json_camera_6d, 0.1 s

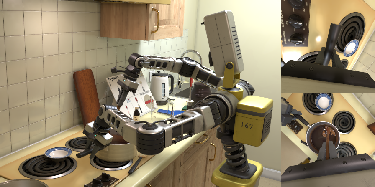R -96 43 1518, -38 91 16, -46 -34 82, 9. L -209 244 1351, -41 82 41, -76 -55 34, 23. Base. Camera 673, 4 -97 -25
{"right": {"position": [-0.096, 0.043, 1.518], "rotation": [-0.802, -0.243, -0.545, -0.457, -0.337, 0.823], "gripper": 0.009}, "left": {"position": [-0.209, 0.244, 1.351], "rotation": [-0.499, 0.178, -0.848, -0.765, -0.550, 0.335], "gripper": 0.023}, "base": [0.000, 0.000, 0.000]}

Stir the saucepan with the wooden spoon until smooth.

{"right": {"position": [-0.054, 0.044, 1.535], "rotation": [-0.838, -0.155, -0.524, -0.446, -0.361, 0.819], "gripper": 0.000}, "left": {"position": [-0.210, 0.244, 1.351], "rotation": [-0.501, 0.176, -0.847, -0.764, -0.549, 0.338], "gripper": 0.017}, "base": [0.000, 0.000, 0.000]}
